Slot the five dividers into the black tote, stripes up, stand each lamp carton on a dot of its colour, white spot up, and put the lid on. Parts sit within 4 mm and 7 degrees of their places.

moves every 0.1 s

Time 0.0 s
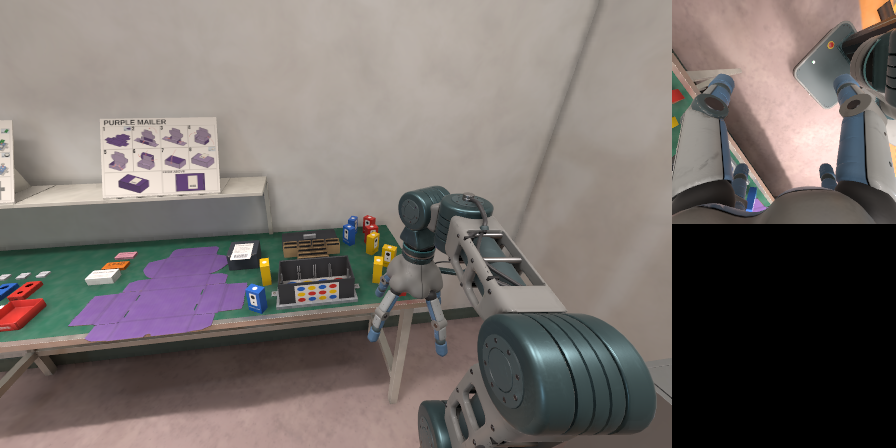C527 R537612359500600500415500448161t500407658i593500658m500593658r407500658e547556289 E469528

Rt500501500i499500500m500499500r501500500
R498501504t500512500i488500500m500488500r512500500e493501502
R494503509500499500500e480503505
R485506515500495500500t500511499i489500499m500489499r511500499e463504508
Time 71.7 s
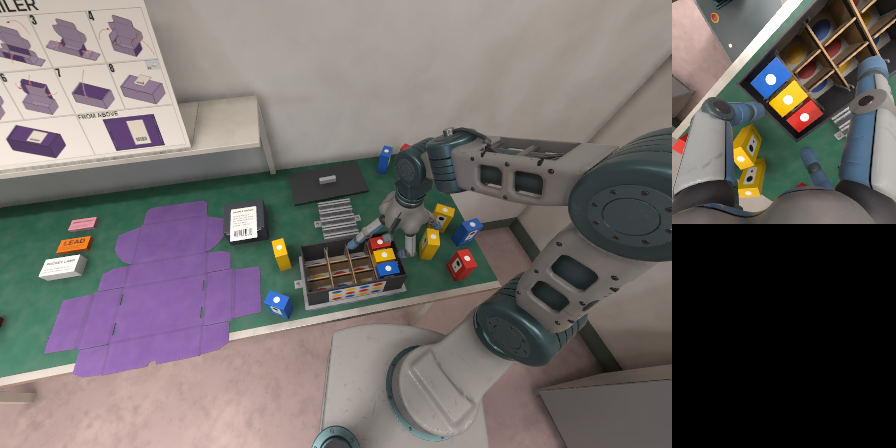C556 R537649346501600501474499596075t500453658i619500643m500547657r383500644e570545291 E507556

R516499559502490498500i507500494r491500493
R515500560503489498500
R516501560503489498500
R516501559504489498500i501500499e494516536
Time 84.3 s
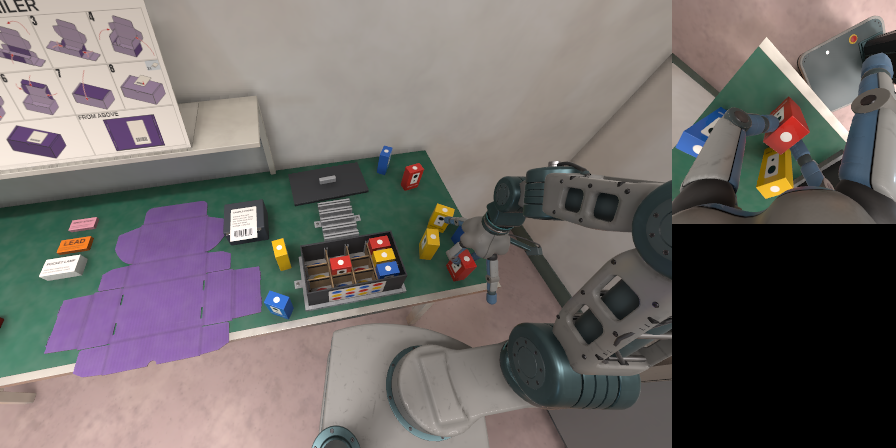C556 R585662334500600500402500478028t500478657i618500643m500524657r382500643e584547282 E506556

R500491500i493500505r507500505
R499482500500501500500i493500505r507500505
R497473500500503500500i493500505r507500505
R490465499500508500500i493500505r507500505
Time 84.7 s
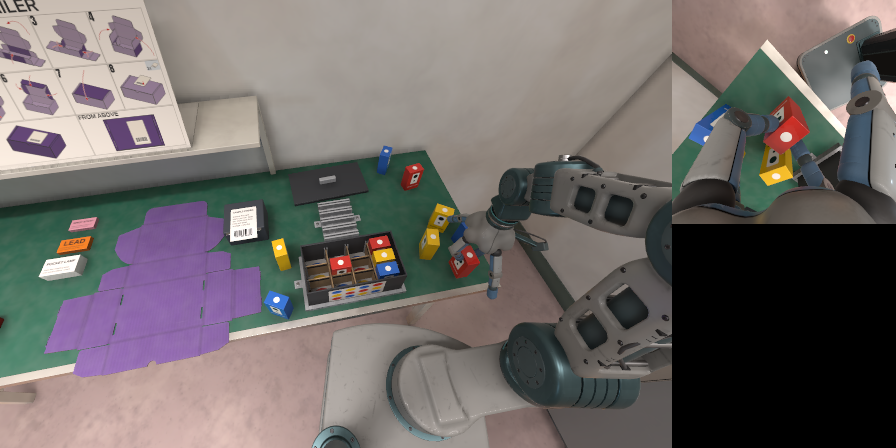C556 R585655334500600500402500480028t500478657i610500649m500524657r390500649e583545277 E506556

R481460497500513500500i493500504r507500504
R468461495499519500500
R457464493499526500500
R448472492499529501500i496500502r504500502
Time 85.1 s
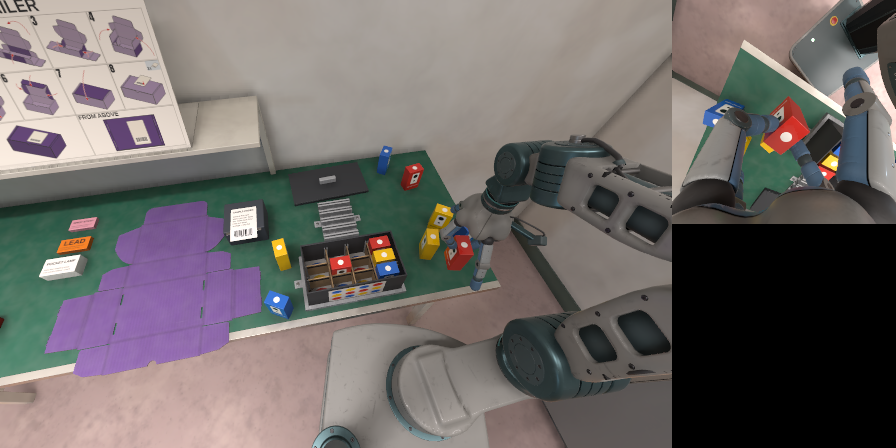C556 R572638332501600500400501508027t500478657i603500653m500524657r397500653e583544266 E506556

R443480491500530501500i495500502r504500502
R441487490499531501500
R440491490499531501500
R439495490499531501500i498500501r503500501
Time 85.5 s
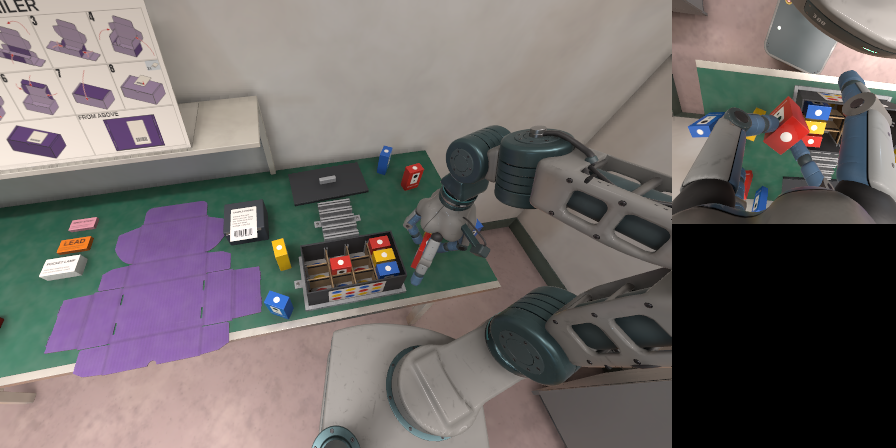C556 R548632328501600501414500551027t500478657i598500655m500524657r400500655e584545269 E506556

R438498489499531501500
R438500489499531501500
R439501490500530501500e473499528
R439501490500529501500
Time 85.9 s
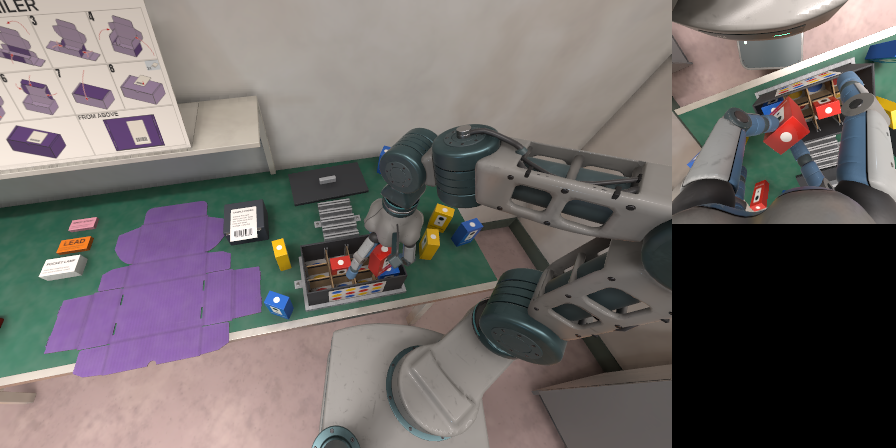C556 R523631323501600500445500583027t500478657i597500656m500524657r403500656e577544281 E506556

R440501489500528501500
R443502491499523502500
R450503491499516502500
R460503492500509501500
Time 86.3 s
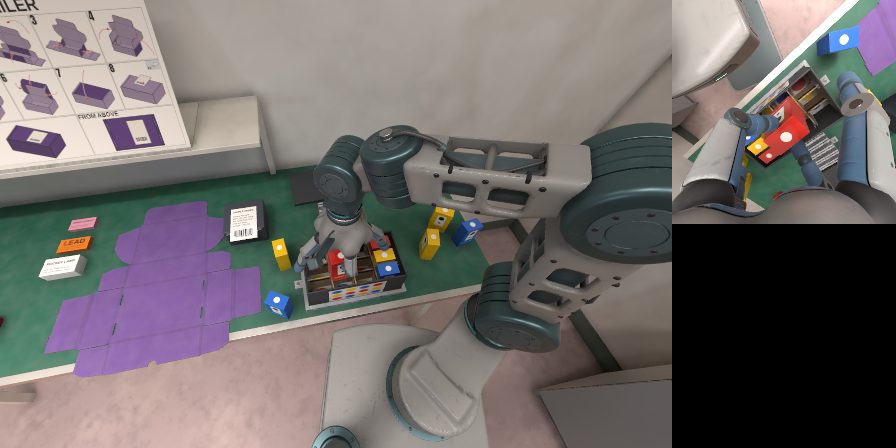C556 R499632319501600500476501597027t500478657i597500656m500524657r403500656e562545291 E507556

R468503494500504501500
R478503496500502501500
R487503498
R494502499
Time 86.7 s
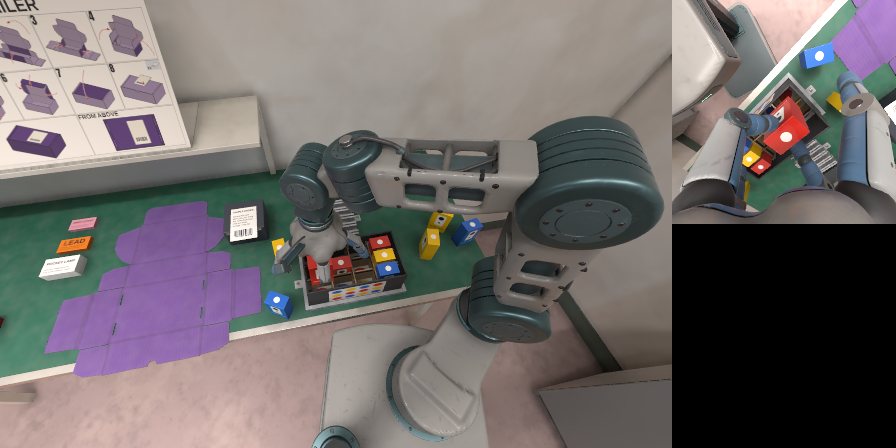C556 R489633317501600500480500598027t500478657i597500656m500524657r403500656e554546295 E506556

hold
hold
hold
R499504497501500501500
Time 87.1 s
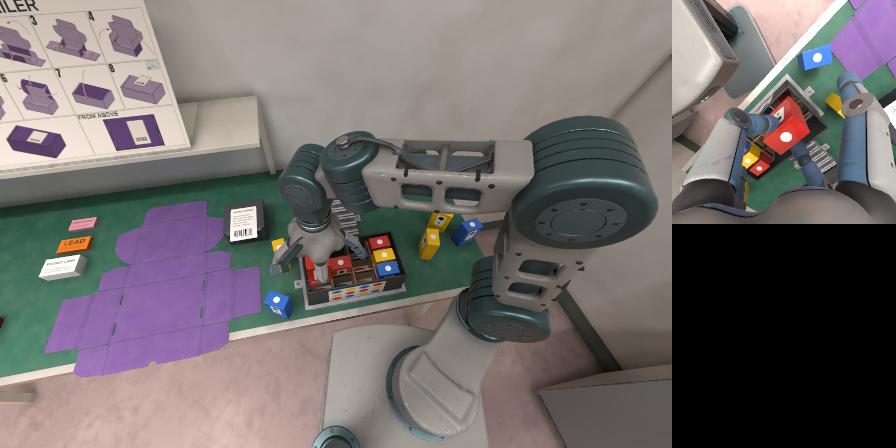C556 R489633317500600500480500598027t500478657i597500656m500524657r403500656e554547295 E506556

R498509494502500501500
R499518495
R499527498
R500529500
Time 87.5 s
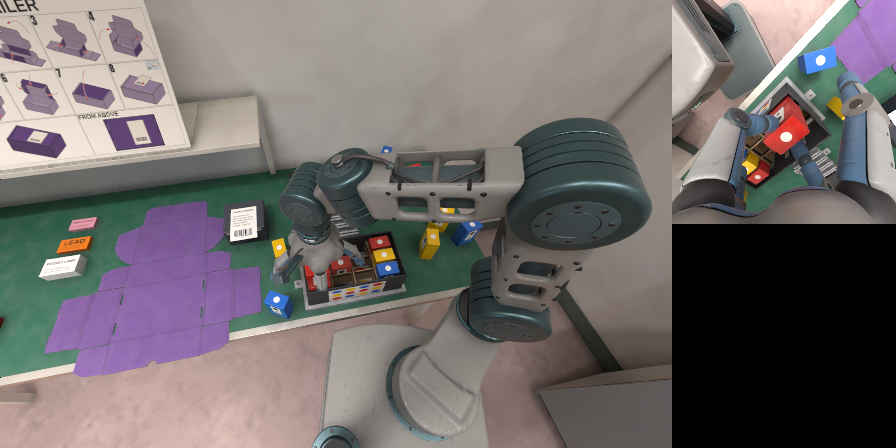C556 R488641316500600502480498598027t500478657i597500656m500524657r403500656e552547295 E506556

R500525500500500501500
R503524502
R504524505
R503518504
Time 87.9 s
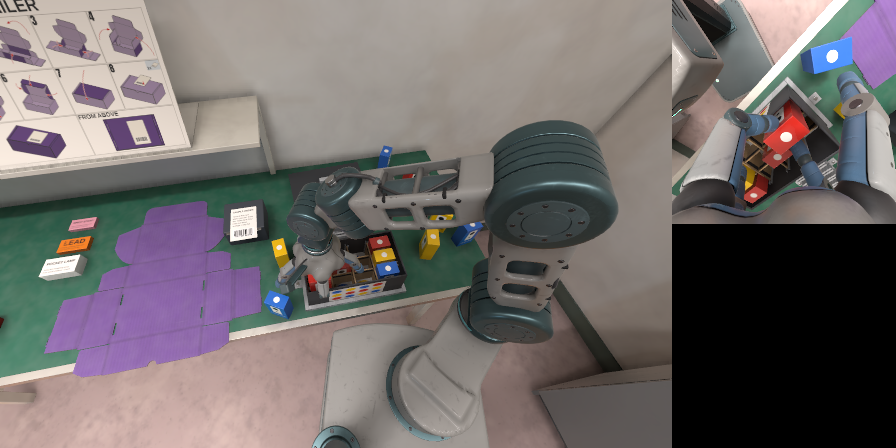C556 R489652317499600502480498598027t500478657i597500656m500524657r403500656e548549296 E506556

R501511501
R500504500
R500501500
hold
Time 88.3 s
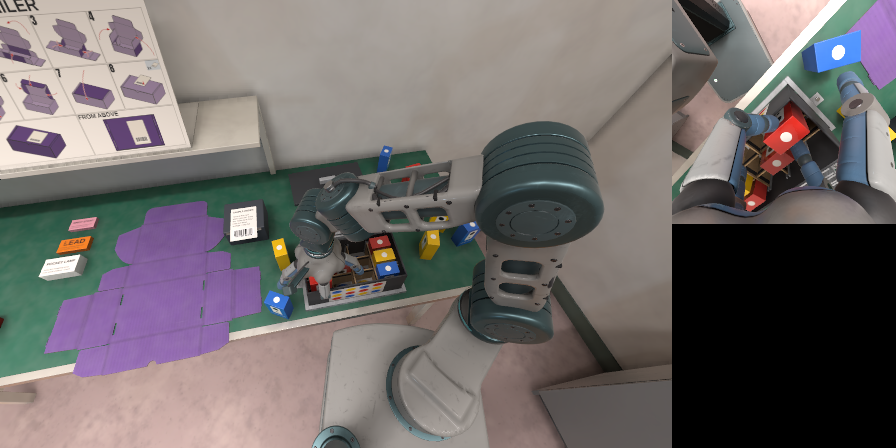C556 R489655317499600502480498598027t500478657i597500656m500524657r403500656e547549297 E506556

hold
Rt500505498m500491496
R500499500t500501500m500501500
R500498500t500498500m500502500
R500497500t500496500m500504500
R500492500t500488500i508500496m500510500r492500496
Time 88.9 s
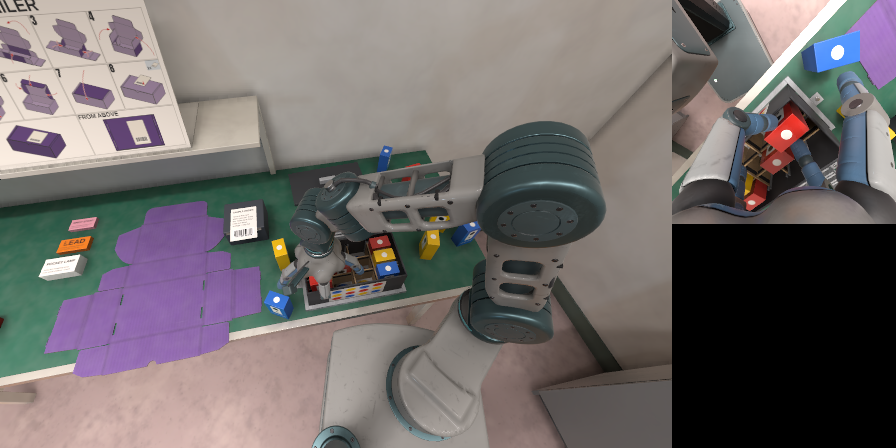C556 R489654317499600502480498598033t500475657i597500656m500527657r403500656e547549296 E506556

R497487499500502500500t500486500i515500492m500511500r483500490
R484486493500509500500t500490500i515500491r482500489
R469490486499517499500i514500490r483500488
R459495482499523499500i514500490r488500491e470510502
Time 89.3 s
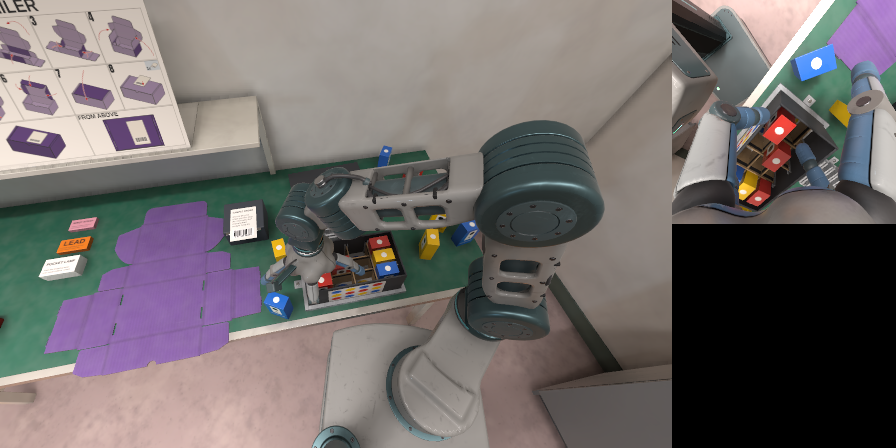C556 R482649314499600501493499600057t500462657i613500647m500537657r385500645e544549297 E506556

R457500482499525499500
R463504483499523500500i507500495r495500496
R468507486499519501500
R477511490499512501500
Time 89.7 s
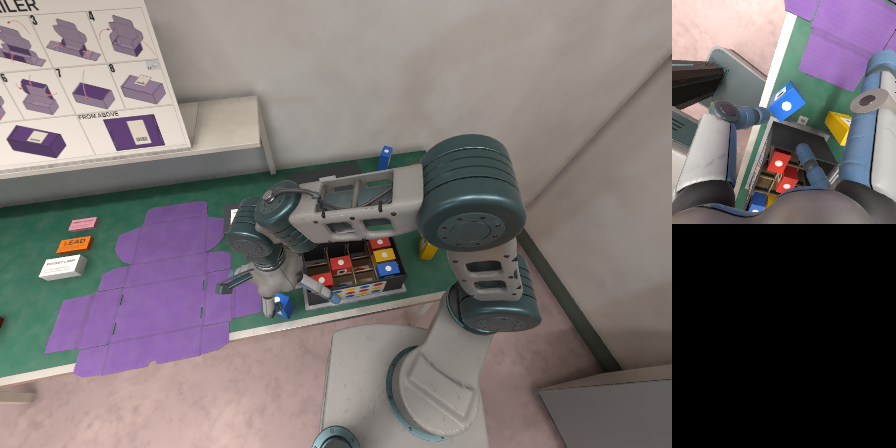C556 R467650307501600500526500597057t500462657i623500639m500538657r376500638e531554297 E507556

R485513493500507501500i501500499
R492512497
R497508499
R500504500
